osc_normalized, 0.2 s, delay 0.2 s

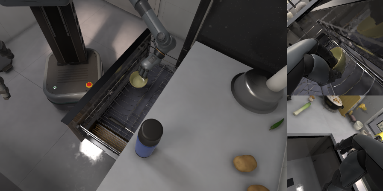R 585 42 558, 0 0 -100, 100 0 0, 96, tips 17 -13 122, 29 106 124, 6 107 125, -18 107 121. L 299 464 110, 6 -17 -98, -59 79 -17, 0, tips 17 -40 123, 24 -55 125, 6 -52 123, -13 -55 121. Camera 882 300 937, -46 15 -87, 16 98 9

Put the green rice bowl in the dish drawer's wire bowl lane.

[0.000, 0.000, 0.000, 0.000, 0.000, 0.000, -1.00, 0.000, 0.000, 0.000, 0.000, 0.000, 0.000, 0.000, 0.000, 0.000, 0.000, 0.000, 0.000, 0.002, 0.002, -0.074, 0.005, 0.004, -0.007, 1.00, 0.000, 0.000, 0.000, 0.000, 0.000, 0.000, 0.000, 0.000, 0.000, 0.000, 0.000, 0.000]
